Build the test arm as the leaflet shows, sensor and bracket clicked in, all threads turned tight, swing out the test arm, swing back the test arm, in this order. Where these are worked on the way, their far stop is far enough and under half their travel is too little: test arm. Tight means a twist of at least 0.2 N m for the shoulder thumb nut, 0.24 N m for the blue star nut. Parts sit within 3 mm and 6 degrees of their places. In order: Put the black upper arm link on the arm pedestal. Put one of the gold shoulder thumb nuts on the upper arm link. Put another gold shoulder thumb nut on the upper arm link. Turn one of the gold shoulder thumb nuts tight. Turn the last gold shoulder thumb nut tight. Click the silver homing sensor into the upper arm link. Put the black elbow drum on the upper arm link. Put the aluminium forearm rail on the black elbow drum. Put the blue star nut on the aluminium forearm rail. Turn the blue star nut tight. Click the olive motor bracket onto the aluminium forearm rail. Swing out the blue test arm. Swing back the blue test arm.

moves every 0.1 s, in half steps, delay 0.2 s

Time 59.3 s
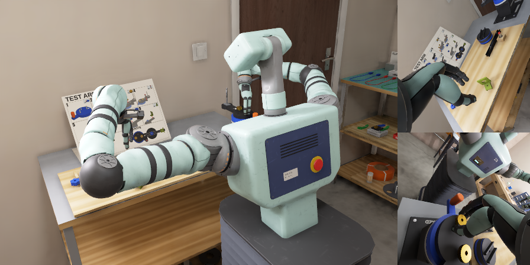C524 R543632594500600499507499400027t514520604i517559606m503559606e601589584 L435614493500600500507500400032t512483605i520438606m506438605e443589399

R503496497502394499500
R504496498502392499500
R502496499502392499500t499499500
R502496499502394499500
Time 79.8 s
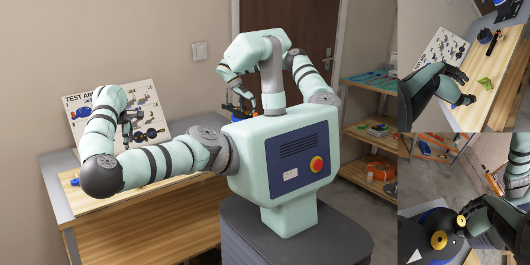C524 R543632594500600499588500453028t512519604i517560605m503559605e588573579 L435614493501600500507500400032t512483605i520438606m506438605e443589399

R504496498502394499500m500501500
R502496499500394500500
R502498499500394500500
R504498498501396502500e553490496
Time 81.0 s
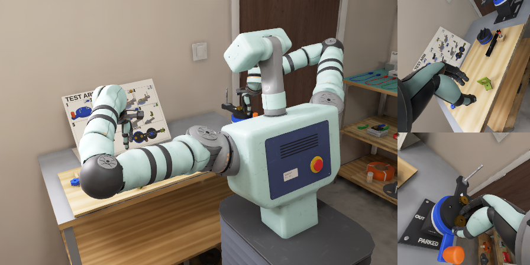C524 R543632593501600500463500593030t513518604i517560605m503561605e624569571 L435614493501600500507500400032t512483605i520438606m506438605e443589399

R503498501498402501500
R502496504497440503500
hold
R500496500498498501500
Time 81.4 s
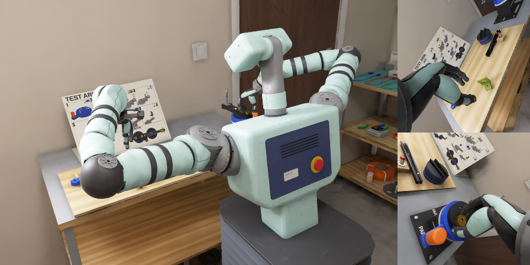C524 R543632594500600500413500550030t513518604i517560605m503561605e635575568 L435614493500600500507500400032t512483605i520438606m506438605e443589399

hold
hold
R504498498t500502500i500497500m500498500
Rt500504500i500495500m500495500
hold
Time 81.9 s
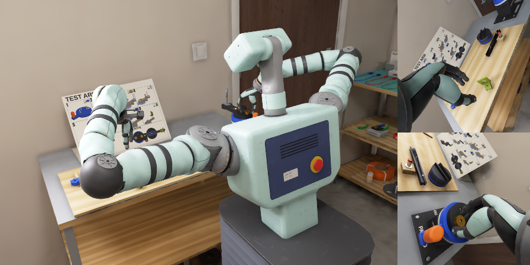C524 R543632594500600500413500550030t513518604i517560605m503561605e635575567 L435614493500600500507500400032t512483605i520438606m506438605e443589399

Rt500504500m500496500
Rt499500500m500501500
Rt500504499i500496499m500500499
R502498499500508500500t500505499i500495499
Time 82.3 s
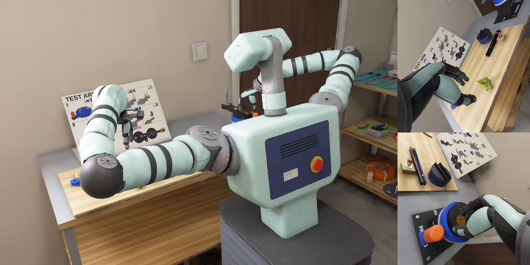C524 R543632594500600500413500550022t513522604i517556606m503556605e635575567 L435614493500600500507500400032t512483605i520438606m506438605e443589399

R502498499500546500500m500499500
R502498499500584500500t501505499i500495499m500498500
R502498499501602502500t501505499i500494498e442470518
R502498499503608501500t501507499i499493498m500498500
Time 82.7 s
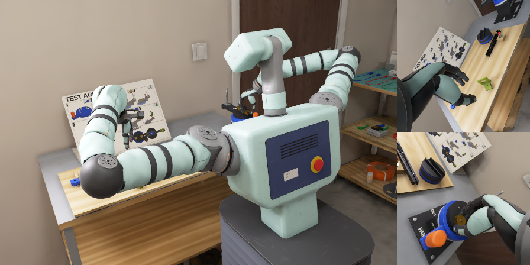C524 R543632594500600499442501582020t512523604i518555605m503555605e631573569 L435614493500600500507500400032t512483605i520438606m506438605e443589399

R502498499502608499500t502509498i499492498
R502498499499608498500t502511497m500498499
R502498499501608497500t502512497i499491498m500498499
R502498499501606497500t502513496i499491497m500498499
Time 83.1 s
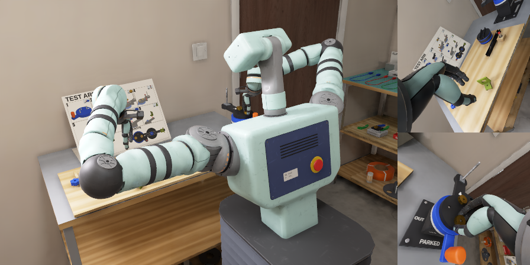C524 R543632594499600499510501599019t513523604i518554605m503554605e613566573 L435614493500600500507500400032t512483605i520438606m506438605e442589399

R504498500500606500500t502515496i499490497m500497499
R504498500500608500500t503514496
R504498498499608498500
R504498498499606498500t503512497i500491498
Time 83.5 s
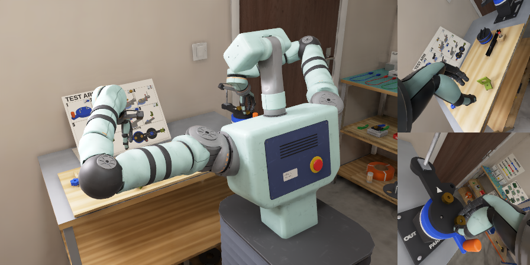C524 R543632594499600500585501552018t512523604i517554605m503553604e595564575 L435614493500600500507500400032t512483605i520438606m506438605e443589399

R504498498500606500500t503511497i500492498m500498500
R504498498500606500500t502510498
R504498500500604500500t502508498i499493498m500499500
R504500500500604500500t502506499i499495499
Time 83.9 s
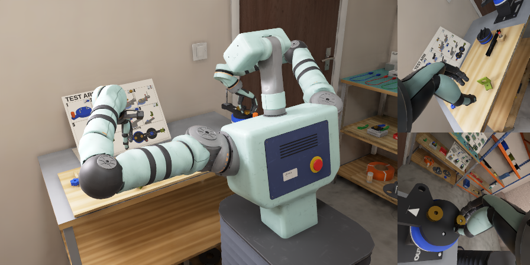C524 R543632594500600500599500483018t513523604i518554606m503554605e587569577 L435614493500600500507500400032t512483605i520438606m506438605e443589399

R504500498500606500500t502505499i499496499m501500500
R504500498500606500500t502503499i499497499
R504500500501606502500m500501500
R504500500501604502500t501502500i500497499
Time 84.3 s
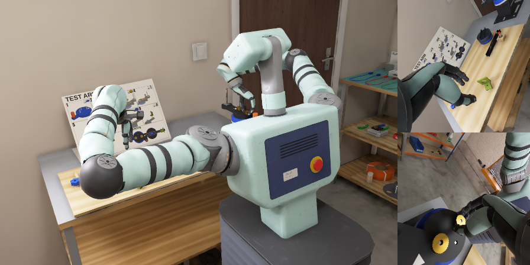C524 R543632594501600500547500412020t513522604i518555606m504554605e593580582 L435614493501600500507500400032t512483605i520438606m506438605e443589399

R504500500499606503500t501505499i500495499m500499500
R504498498499606503500t502510498i500493498m500497499e581562500
R502498499501606502500t502513497i499491498m500495499
R502498499501600502500t502511497
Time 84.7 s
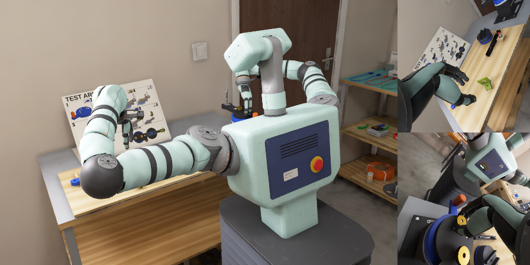C524 R544632594501600500469500405018t513524604i518554605m503555605e609594584 L435614493501600500507500400032t512483605i520438606m506438605e443589399

R502498499502562504500t501509498i499493498m501497499
R500498500502522504500t501506499i499494498
Rt501504499i500496499m501498499
Rt501503499
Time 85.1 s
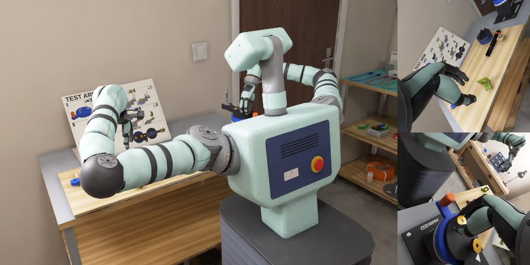C524 R543632594501600499435500424019t513524604i518554606m504555605e620598581 L435614493501600500507500400032t512483605i520438606m506438605e443589399

Rt501502499i500498499m500499499
R503498501501494502500t500501500i499499500m500499500
R503498501500484500500t499500500i499500500m500501500
R502498499502450499500t500499500i500501500m500501500
